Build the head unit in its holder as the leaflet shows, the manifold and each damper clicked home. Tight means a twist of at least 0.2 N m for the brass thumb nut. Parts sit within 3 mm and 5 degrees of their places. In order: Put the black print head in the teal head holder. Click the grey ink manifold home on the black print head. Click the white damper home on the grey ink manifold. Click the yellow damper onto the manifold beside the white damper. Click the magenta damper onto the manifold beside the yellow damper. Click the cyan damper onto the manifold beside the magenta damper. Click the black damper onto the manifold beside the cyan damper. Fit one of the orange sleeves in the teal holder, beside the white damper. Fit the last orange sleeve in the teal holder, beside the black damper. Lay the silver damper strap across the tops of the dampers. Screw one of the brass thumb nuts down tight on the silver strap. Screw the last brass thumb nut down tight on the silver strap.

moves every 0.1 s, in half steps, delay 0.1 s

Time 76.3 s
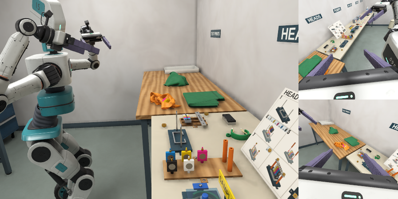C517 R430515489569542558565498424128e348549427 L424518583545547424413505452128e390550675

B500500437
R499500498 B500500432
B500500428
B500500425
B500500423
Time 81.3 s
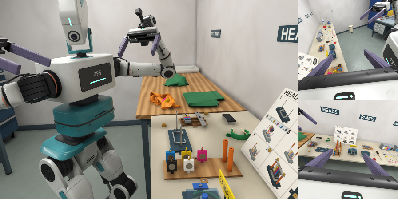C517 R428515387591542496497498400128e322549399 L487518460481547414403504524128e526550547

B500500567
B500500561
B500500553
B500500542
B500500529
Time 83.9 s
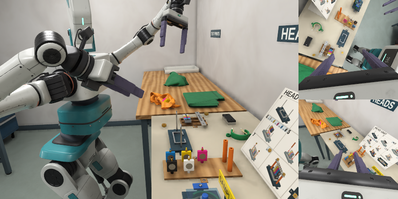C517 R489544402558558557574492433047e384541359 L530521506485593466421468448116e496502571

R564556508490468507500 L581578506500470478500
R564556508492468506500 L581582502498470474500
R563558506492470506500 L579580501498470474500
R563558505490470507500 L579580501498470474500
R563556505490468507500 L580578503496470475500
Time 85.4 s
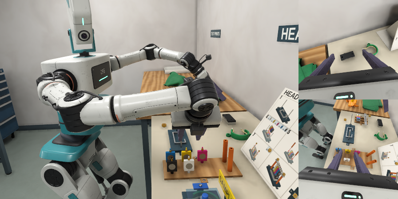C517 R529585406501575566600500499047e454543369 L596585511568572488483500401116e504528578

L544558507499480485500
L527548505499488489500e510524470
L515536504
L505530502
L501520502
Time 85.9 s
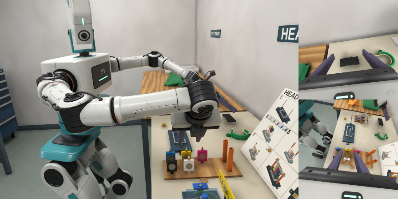C517 R529586406501576565600500499047e454543369 L607601512578563498498500400116e508537569

L500512500
hold
L500502500
hold
hold
hold
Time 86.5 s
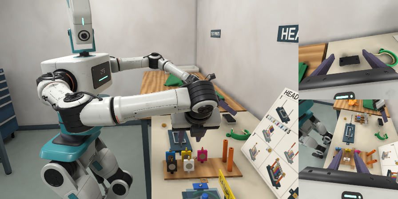C517 R529586406501576565600500499047e454543369 L607604512578563499498500400116e508539568

L500514500500498500500
L501530502
L501542502
L501544502
L500534500
L500522500500500500460
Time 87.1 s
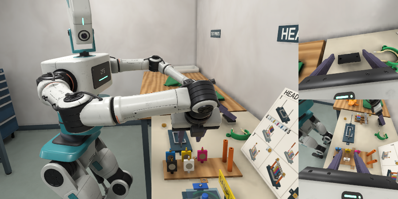C517 R529586406501576565600500499047e454543369 L607612513578563499499500400116e509544566

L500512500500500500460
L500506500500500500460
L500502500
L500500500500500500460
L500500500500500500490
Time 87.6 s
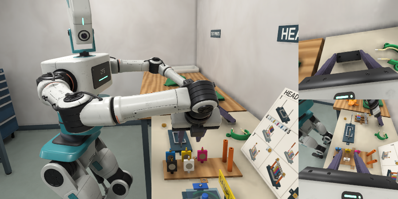C517 R529586406501576565600500499047e454543369 L607616513578563499499500400095e509546566

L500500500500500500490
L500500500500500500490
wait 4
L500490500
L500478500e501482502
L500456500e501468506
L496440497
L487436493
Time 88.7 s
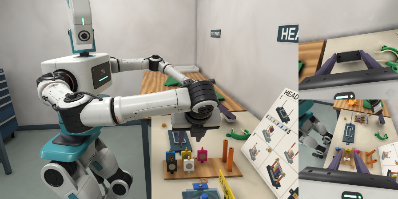C517 R529586406501576565600500499047e454543369 L607609512578563499499500400096e509542567

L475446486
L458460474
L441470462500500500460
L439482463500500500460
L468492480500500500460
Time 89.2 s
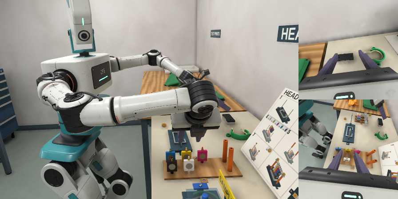C517 R529586406501576566600500499047e454543369 L596596506578563499499500400086e508534569

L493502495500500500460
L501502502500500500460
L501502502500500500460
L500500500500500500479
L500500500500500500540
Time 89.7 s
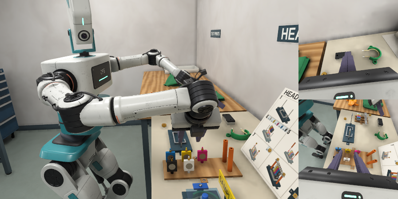C517 R529586406501576565600500499047e454543369 L594596504578563499499500400000e508534569

L504502504500500500540
L513508509500500500540
L526518516500502500540
L538526523500504500540
L544528530500504500540
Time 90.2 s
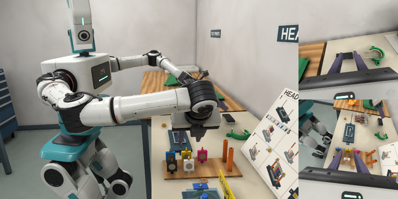C517 R529586406501576565600500499047e454543369 L599600508578563498498500400065e508536570

L543526528500504500540
L532518520500502500532
L519512511500502500500
L510506506
hold
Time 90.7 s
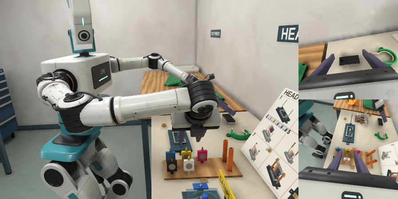C517 R529586406501576565600500499047e454543369 L606604513578563496495500400116e508539570

hold
L500500500
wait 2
L500502500
L499514498
L499528498
L499540498
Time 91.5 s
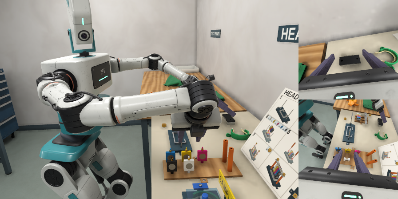C517 R529586406501576565600500499047e454543369 L607607513578563496495500400116e508540570

L500544500
L500534500e501514493
L500520500500500500460e500504496
L500510500500502500460
L500506500500500500460
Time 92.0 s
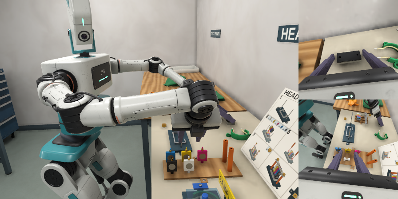C517 R529586406501576565600500499047e454544369 L607615513578563496495500400116e508545568

hold
L499500498500500500460
L500498500500500500460
L500498500500500500490
L502498499500500500490
L502500499500500500490
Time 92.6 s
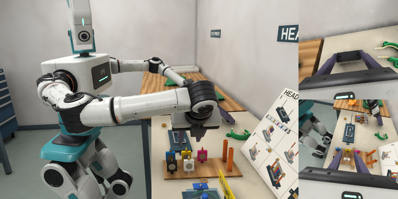C517 R529586406501576565600500499047e454544369 L607616513578563496495500400096e508545568

L500500500
hold
hold
L500494500
L500488500
L500480500
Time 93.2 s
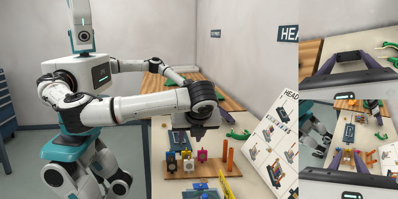C517 R529586406501576565600500499047e454544369 L607616513578563496495500400096e508545568

L497474499
L487468491
L474466484
L455468473
L439468463e499474503
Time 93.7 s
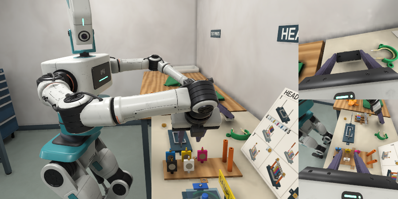C517 R529586406501576565600500499047e454544369 L604608511578563496495500400096e508542570

L426468454e500470496
L419468449
L416472448500498500500
L416470448
L415468446
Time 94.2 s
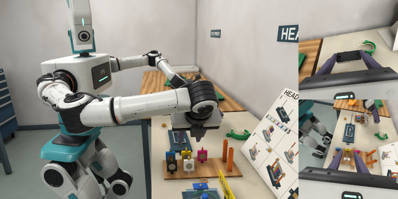C517 R529586406501576565600500499047e454544369 L583600498578563497496500400096e508535569

L415470446501498502500
L416470448e505478455
L415470446e503474452
L415470446e501480444
L416472448e499484440
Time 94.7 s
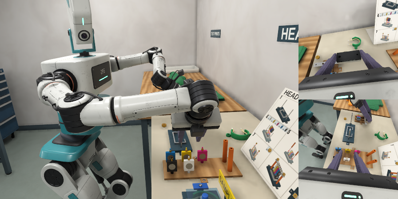C517 R529586406501576565600500499047e454543369 L560591484578563498497500400096e509530558

L418470447500498500500e497484435
L419474449e494486434
L427488456e493492441
L442504464
L461532475
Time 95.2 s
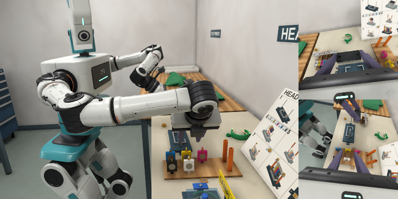C517 R529586406501576565600500499047e454543369 L537584470578563499498500400096e508526541

L478556487
L490566494
L496564497
L500546500
L500524500
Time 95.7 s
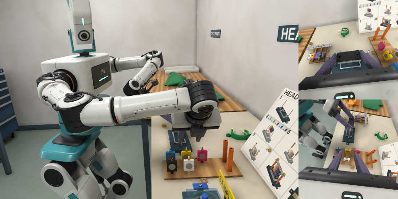C517 R529586406501576565600500499047e454543369 L531598466578563499498500400096e508534533

L500512500
hold
hold
hold
L500500500
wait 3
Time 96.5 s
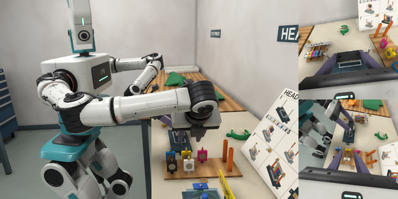C517 R529586406501576565600500499047e454543369 L532602466578563499498500400096e508536532

L500502500
L500506500
L498514501
L498520501
L500524500
L500524500
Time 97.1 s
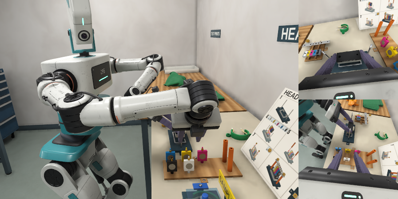C517 R529586406501576565600500499047e454543369 L531605466578563499498500400096e508538532

L498522501
L497522499
L499520498
L500516500
hold
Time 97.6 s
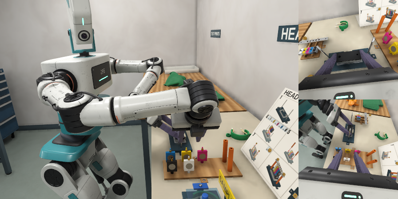C517 R529586406501576565600500499047e454543369 L531612466578563499498500400096e507543531

L500502500
hold
hold
L500502500500500500510
L500502500500500500508
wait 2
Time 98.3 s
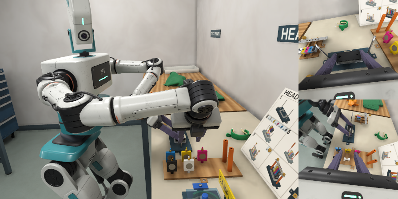C517 R529586406501576565600500499047e454543369 L531613466578563498498500400104e507543531

L500492500
L500480500e502482504
L501458502e502466508
L500432500
L500414500
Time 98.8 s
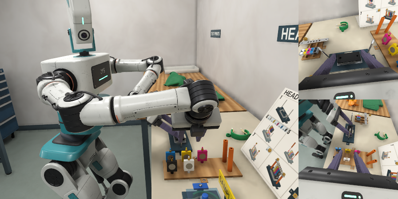C517 R529586406501576565600500499047e454543369 L531608466578563498498500400104e508539531

L501404502
L503410505501506502500
L506424513501514502500
L514446524501524502500
L521468537501536502500
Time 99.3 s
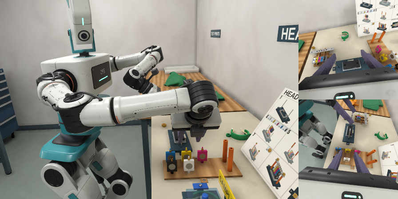C517 R529586406501576566600500499047e454543369 L532584467577564494493500400104e508526539

L526490552503550501460
L527508563504562503460e472508686
L525520568504566504460e447522694
L523524569504566504500e427524668
L520524564504560503460e423510632
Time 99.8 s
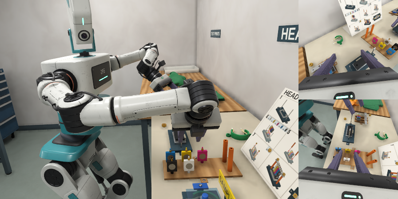C517 R529586406501576566600500499047e454543369 L538582482564566460446502416100e502526583

L519514551501548502476e437498585
L513510540501540502500
L512510537503536501500
L514512538503536501500
L513514540503536501500
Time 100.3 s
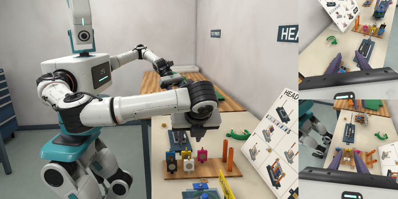C517 R529586406501576566600500499047e454543369 L543587496538569438414502449054e486528606

L512514541503538501500e492544515
L510514542501540502500e501552506
L509520545502542504500e506546499
L511526548503544501500
L508530538502536499500
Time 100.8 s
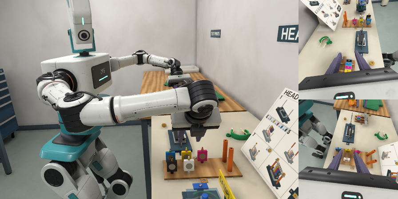C517 R529586406501576565600500499047e454543369 L546591509512570430401500483054e484539609

L505534524500522500500
L502536513502512499500
L500534504502504499500
L500524500
L500514500
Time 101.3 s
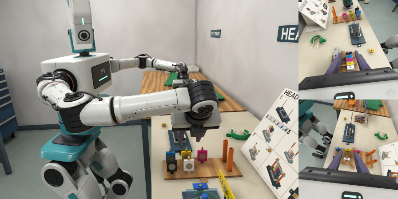C517 R529586406501576565600500499047e454543369 L547600515498570429400500503054e488544606

L500508500
hold
hold
hold
hold
L500514500
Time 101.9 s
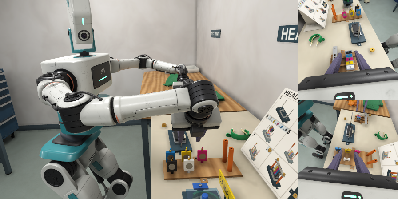C517 R529586406501576565600500499047e454543369 L547602515498571429400500502054e488545606

L500530500
L499540498
L499544498
L500534500
L501520502500500500460
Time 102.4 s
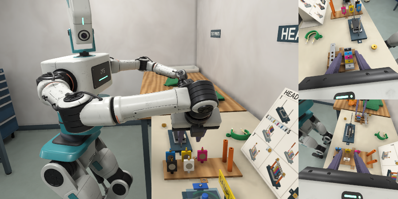C517 R529586406501576565600500499047e454543369 L547612514498571429400500503054e488548605

L500510500500500500460
L500506500500500500460
hold
L500500500500500500460
hold
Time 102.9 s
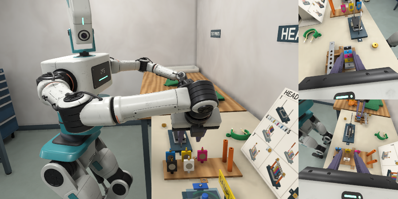C517 R529586406501576565600500499047e454543369 L547614515498571429400500503035e488549604

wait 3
L500484500
L500466500
L500438500
L500416500e498466505
L497406495e500460504
L494412483
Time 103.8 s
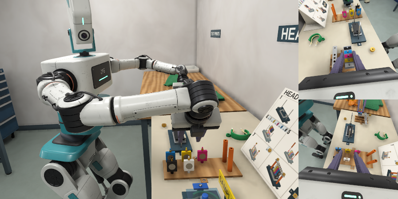C517 R529586406501576565600500499047e454543369 L547601515498571429400500502035e488544606

L488430468
L482448451
L474468430
L469486415
L466496405
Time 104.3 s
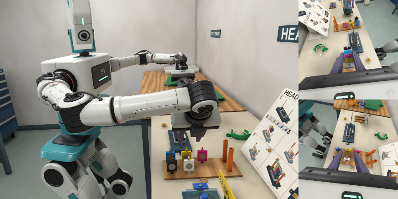C517 R529586406501576565600500499047e454543369 L543583503498571429400500503035e490537603

L464500402e530482458
L463502402
L463504404
L468512413
L472524427
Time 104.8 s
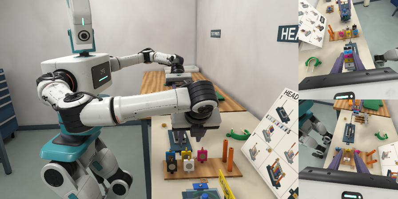C517 R529586406501576565600500499047e454543369 L533584476498571430400500503035e499534590

L481546449
L490564471
L496572488
L499566498
L500548500500498500500e503516496
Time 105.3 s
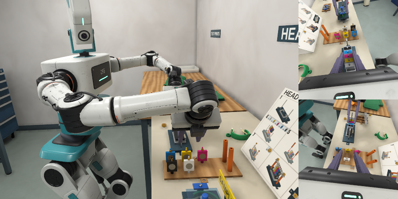C517 R529586406501576565600500499047e454543369 L529597464498571429400500503035e504538581

L500528500e503504496
L501512502
hold
L500500500
hold
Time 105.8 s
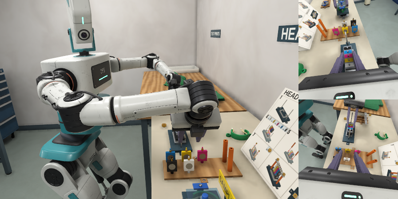C517 R529586406501576565600500499047e454543369 L529605464499571429400500502035e504541581

L500500500
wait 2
L500502500
L500506500500502500500
L498510501
L498512501
L500514500
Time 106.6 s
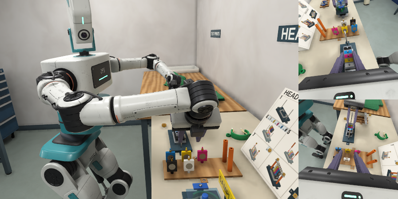C517 R529586406501576565600500499047e454543369 L529606464498571429400500503035e504542580

L500518500
L500520500
L500520500
L499524503
L499526503
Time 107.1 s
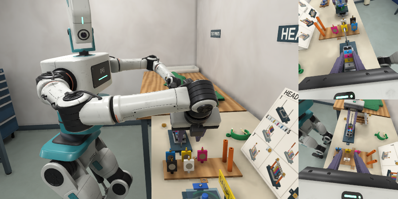C517 R529586406501576565600500499047e454543369 L529609464498570428400500503035e504544580

hold
hold
L498506501
L498492501
L498488501
L500490500
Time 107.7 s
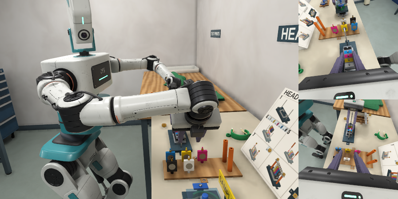C517 R529586405501576565600500499047e454543369 L529609464498570429400500502035e504544580

hold
hold
hold
R500510500 L500504500
R500522500 L500510500500502500512
R500540500
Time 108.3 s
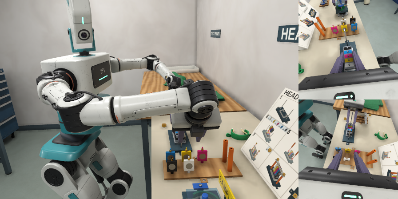C517 R529587406501576565600500499047e454543369 L529608464498571429400500503035e504543580

R499556498 L500502500500500500500
R499568498
R501570497
R502564499
R500554500
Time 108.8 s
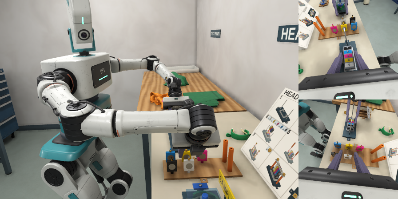C517 R529602405501575566600500499047e454550370 L529609464498571429400500503047e504544580

R500536500
R500520500500502500460 L500498500
R500510500500500500460 L500488500
R500504500500500500460 L500476500
R500502500500500500461 L500460500
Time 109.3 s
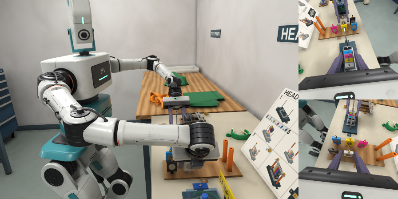C517 R529611405501575566600500498039e454553371 L529608464498571429400500503047e504543580

L500448500
L500454500
L498470501
L500486500
hold
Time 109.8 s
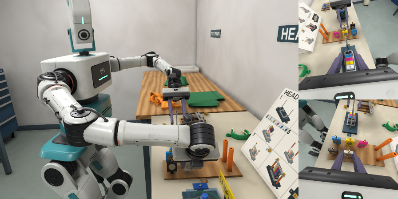C517 R529611405501575566600500498034e454554371 L529597464498571429400500503047e504538581

hold
L499500498
hold
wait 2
R500488500 L500494500500500500497
R500470500 L500486500
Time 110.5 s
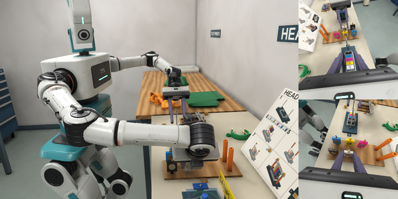C517 R529611405501575566600500498034e454554371 L529597464498571429400500503047e504538581

R500440500 L501472502e498482501
R501418502 L504464503e496476504
R501410506e500460496 L512468514
R500410513e499460498 L522476531
R500424527e500472500 L537486551498500501500
